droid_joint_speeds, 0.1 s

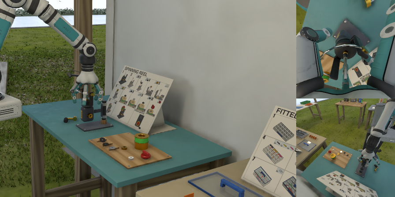R joints 19 15 116 0 49 10, 496 -146 137, 0 0 -100, 88 -48 0, 105, tips 0 -61 147, 112 -37 129, 36 49 146, -36 49 147, -113 -37 129. Torso joints 675. Camera -685 -1595 655, 72 64 -26, 67 -74 4

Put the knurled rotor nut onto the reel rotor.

[0.00, -0.15, -0.05, 0.00, 0.20, 0.00, 0.33, 0.000, 0.000, 0.000, 0.000, 0.000, 0.000, 0.000, 0.000, 0.000, 0.000, 0.000, 0.000, 0.000, 0.000, 0.000, -0.001]
